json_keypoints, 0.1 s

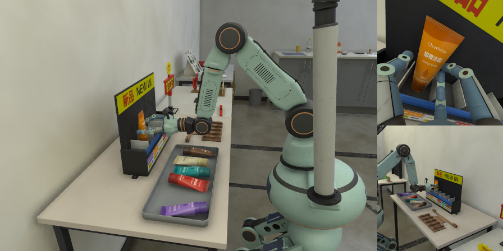R 570 77 155, 97 21 -11, 20 -98 -6, 44, tips 0 -68 147, 10 6 148, -8 6 147. Base. Camera 29 900 567, 35 -85 -39, -93 -38 -1
{"arm": {"points": [453.6, 51.7, 168.4, 563.7, 108.0, 156.7, 576.7, 45.5, 152.8], "thumb": [0.0, -68.4, 146.9], "index": [9.9, 5.6, 147.7], "middle": [-7.9, 6.5, 146.6]}, "base": [0.0, 0.0, 0.000]}

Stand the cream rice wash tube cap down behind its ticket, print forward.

{"arm": {"points": [449.6, 49.5, 170.1, 559.6, 106.3, 158.3, 572.8, 42.9, 154.4], "thumb": [0.0, -70.1, 146.9], "index": [9.8, 5.2, 147.5], "middle": [-8.0, 6.5, 146.6]}, "base": [-0.1, 0.0, 0.000]}
